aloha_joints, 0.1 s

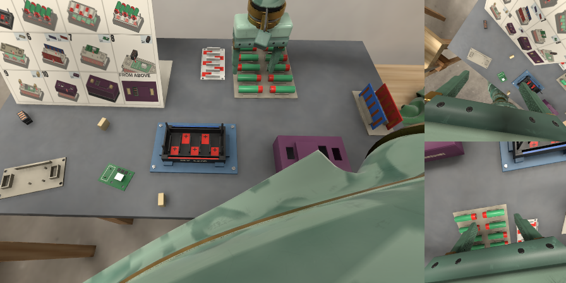R joints 100 65 -98 115 -122 103 -137, 421 -314 106, -1 0 -100, 44 90 0, 80. L joints 125 33 -97 86 157 -124 97, 492 173 319, 0 0 -100, 0 -100 0, 110. Torso joints 355. Base. Head -29 62. Camera 117 -31 472, 41 -22 -88, -48 -88 0
[2.180, 0.571, -1.698, 1.503, 2.742, -2.171, 1.701, 1.00, 1.741, 1.142, -1.715, 2.009, -2.136, 1.796, -2.387, 0.73, 0.355, 0.000, 0.000, 0.000, -0.501, 1.083]

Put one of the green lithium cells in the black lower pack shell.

[2.180, 0.571, -1.699, 1.503, 2.742, -2.171, 1.701, 1.00, 1.656, 1.153, -1.728, 1.977, -2.167, 1.699, -2.326, 0.73, 0.355, 0.000, 0.000, 0.001, -0.501, 1.082]
